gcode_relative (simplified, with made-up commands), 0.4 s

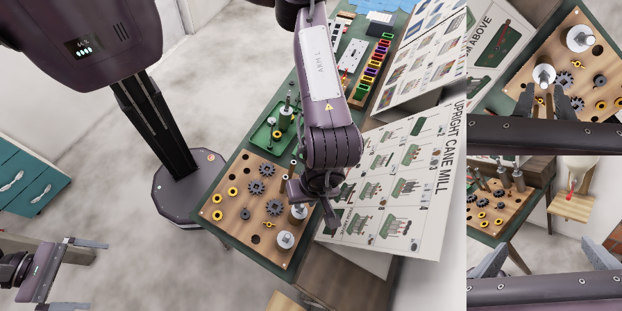R 462 -284 213, 47 67 -57, 82 -57 0, 110. L 587 239 165, 0 0 -100, -44 -90 0, 29. Base. Camera 680 18 766, -47 20 -86, 53 84 -9

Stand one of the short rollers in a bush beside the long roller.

T2 G91 G1 X1.1 Y0.7 Z-37.5
